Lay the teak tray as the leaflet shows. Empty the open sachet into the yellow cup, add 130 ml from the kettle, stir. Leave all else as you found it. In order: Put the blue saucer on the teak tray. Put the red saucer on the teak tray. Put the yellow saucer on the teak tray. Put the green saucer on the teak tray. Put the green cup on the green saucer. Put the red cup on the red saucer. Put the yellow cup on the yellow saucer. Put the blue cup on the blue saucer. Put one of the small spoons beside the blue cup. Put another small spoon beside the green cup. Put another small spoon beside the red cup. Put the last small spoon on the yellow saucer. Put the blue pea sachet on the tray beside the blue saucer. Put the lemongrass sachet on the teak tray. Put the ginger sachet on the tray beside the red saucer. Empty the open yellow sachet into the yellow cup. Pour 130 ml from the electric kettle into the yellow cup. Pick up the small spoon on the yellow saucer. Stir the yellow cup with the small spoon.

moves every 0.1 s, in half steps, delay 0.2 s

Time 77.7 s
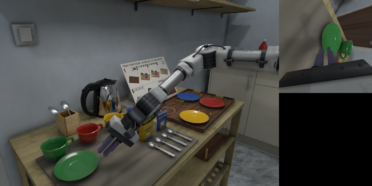C519 R466602382431571484431429484013e572528445

R484522495
R489510498
R497504498
R498502499500500500496
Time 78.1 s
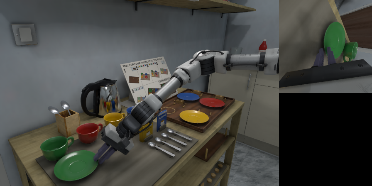C519 R462609381431571484431429484013e569533441

hold
R500502500500500500496
hold
R500500500500500500497
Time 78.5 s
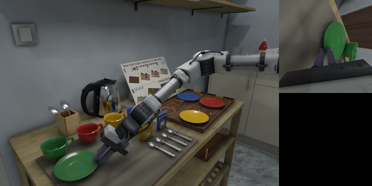C519 R462609381431571484431429484010e569533440

hold
hold
hold
hold
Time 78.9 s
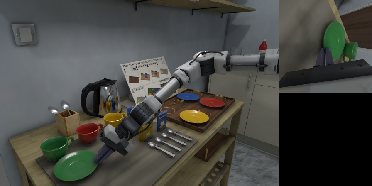C519 R462609381431570484432429484005e569533441

hold
R508484502
R514464504
R521442508
R524434510501500498504e517442526
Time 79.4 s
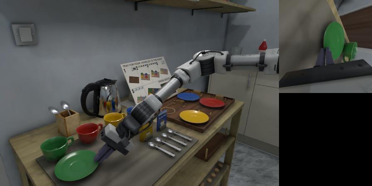C519 R462607381431570484432429484005e570533441

R531424518500500500504
R534416529500502500500
R539410541500504500500
R543406549500506500500
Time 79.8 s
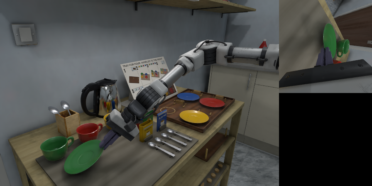C519 R468593384431571484431429484003e573523446

R553414561499506502500
R559424569499506502500e575434546
R567444579499508502500
R572460584500508500500
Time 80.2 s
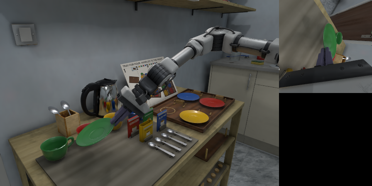C519 R478576395431571487431429487003e584510455

R576478588500508500500
R575486590500508500500
R578496589499508502500
R578498589499508502500e603484530
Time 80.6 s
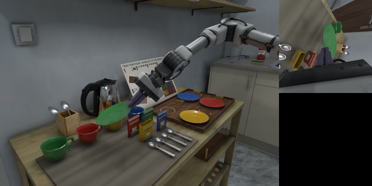C519 R493569412430571490430429491003e602500465

R579500590500510500500e604486524
R579500590500510500500e607510523
R578500589500508500500e612516519
R578500589500508500500e609500508
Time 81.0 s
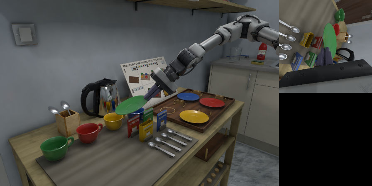C519 R509568430430571495429429495003e623497472

R577500591500508500500e606486497
R579500590500508500500e607508495
R579504590500508500500e605516492
R578508589501508503500e595504484
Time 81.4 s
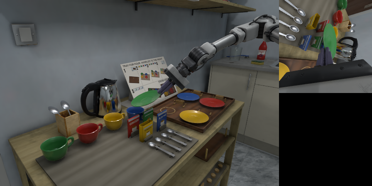C519 R524569448430571498429430499003e645498474

R575518586501508503500e582496478
R573528585500510500500
R571544581500510500500
R567556579500508500500
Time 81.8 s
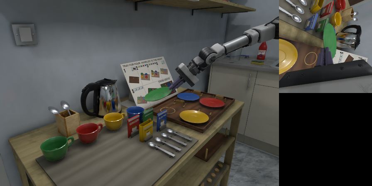C519 R540571466429570502430429503003e665499471

R560566568500506500500
R552566558500506500500
R536556542
R525538529500504500500
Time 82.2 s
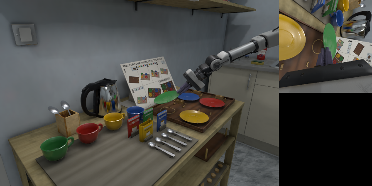C519 R553583481430571506430429507003e676503468

R511518513
R506506506
hold
hold
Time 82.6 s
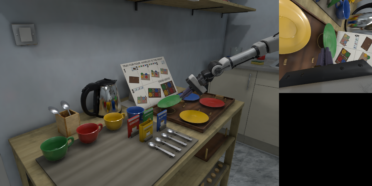C519 R558590486430571508430429508003e679508468

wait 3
R496512502
R493528505501500503500
R490542506
R490548506
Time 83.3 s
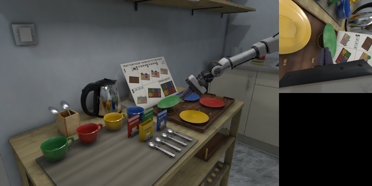C519 R557592486430571508430429508003e679509468

R493542505
R498534503
R502528501
R504530500
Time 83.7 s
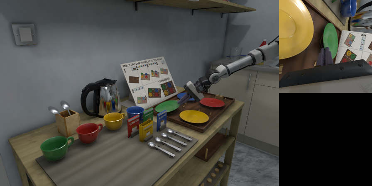C519 R556600487429570508431428508003e677517470

R503530499
R502528501
R500518500499500497504
hold
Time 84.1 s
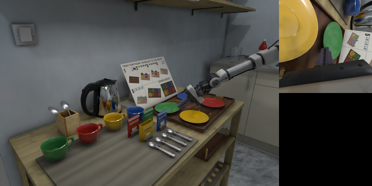C519 R556605487428569508431428508004e677522470

R498504499500500496504
hold
hold
hold
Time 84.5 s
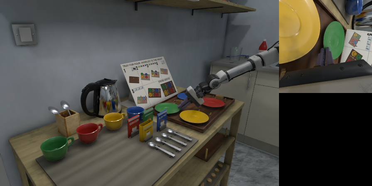C519 R557607487429570508431428508005e677524470

hold
R500500500500500500500
hold
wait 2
R500500500500500500500
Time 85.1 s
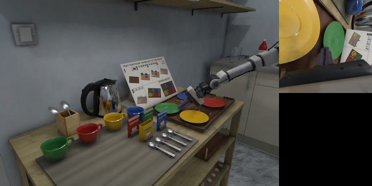C519 R557607487428569508431428508004e678524470

hold
R500500500500500500500
hold
R500502500499500497510
R500502500499500497508
hold
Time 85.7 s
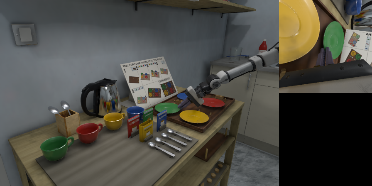C519 R557607487428569508432427508004e678524470

hold
hold
hold
hold
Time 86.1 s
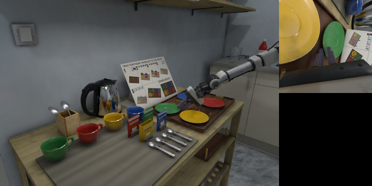C519 R557607487428569508431428509013e678524470

hold
R508490498499500497500
R515480497
R520466498501500498500
R518458497
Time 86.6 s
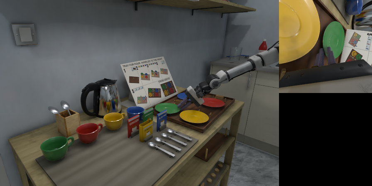C519 R557606487429570508431428509012e678523470

R511458497
R504466498
R500480500
R500492500
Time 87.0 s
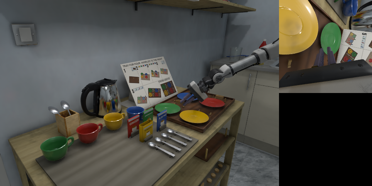C519 R561599487429570508430429508012e681515468

hold
hold
hold
B501504500
B502510500
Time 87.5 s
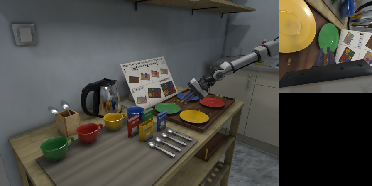C519 R561596487429570508430429508012e681512468

B504518500
B505524500
B507530500
B508535499
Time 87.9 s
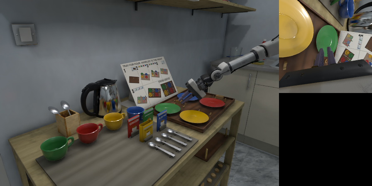C519 R556596485429570508430429508012e677512467

B509540499
B509542499
B510543500
B510542500
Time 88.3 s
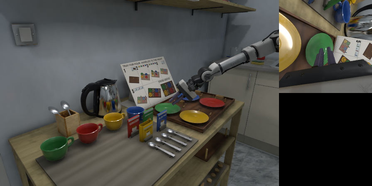C519 R542596481429570508430429509012e664512463

B509541500
B508538499
B507534499
B506528500
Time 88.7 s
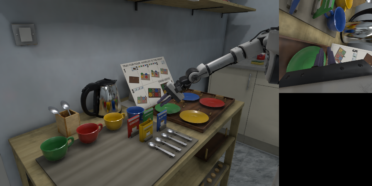C519 R525596477429570508430429509012e647512458

B505522500
B504515500
hold
hold
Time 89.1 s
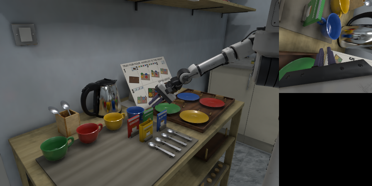C519 R514596474430570508430429509012e635512455

hold
hold
hold
R492484493499502497500
